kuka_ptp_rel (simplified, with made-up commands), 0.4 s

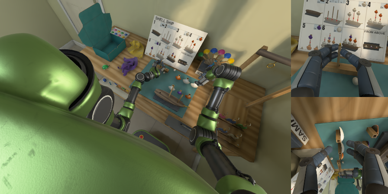R joints -12 26 99 7 -80 -161, 650 -44 885, 2 32 -95, -100 -1 -3, 35, tips 0 -27 145, 12 25 146, -12 25 147. L joints 14 -2 99 81 -49 12, 667 268 863, 99 11 -5, 11 -99 0, 1, tips 0 9 145, 12 -9 147, -12 -9 146. Torso joints 508. Base. Camera 86 35 1493, 37 24 -90, 55 -84 0

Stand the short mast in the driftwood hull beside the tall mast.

R: PTP_REL {A1 0.00, A2 -0.02, A3 0.08, A4 0.00, A5 -0.04, A6 0.01}
R: GRIP(35.2)
L: PTP_REL {A1 -1.32, A2 -4.63, A3 10.28, A4 -7.21, A5 -1.01, A6 8.82}
L: GRIP(0.0)
